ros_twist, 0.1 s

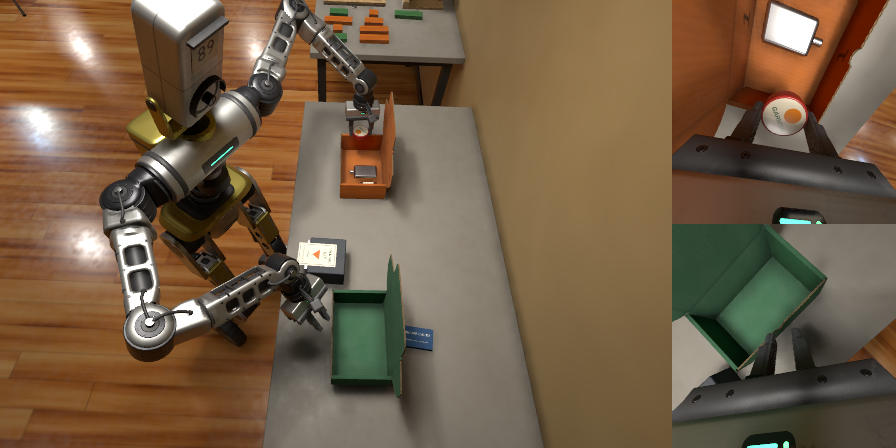R 485 -120 138, 50 0 -87, 0 -100 0, 22. L 191 525 116, 0 0 -100, -78 -62 0, 56. Base. Camera 694 -381 1117, -30 45 -84, 82 57 1

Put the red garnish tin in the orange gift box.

right_twist: {linear: {x: 0.000, y: 0.000, z: 0.000}, angular: {x: 0.00, y: 0.00, z: 0.00}}
right_gripper: {position: 0.022}
left_twist: {linear: {x: 0.059, y: -0.040, z: 0.011}, angular: {x: -0.01, y: -0.01, z: -0.13}}
left_gripper: {position: 0.051}
cmd_vel: {linear: {x: 0.000, y: 0.000}, angular: {z: 0.00}}
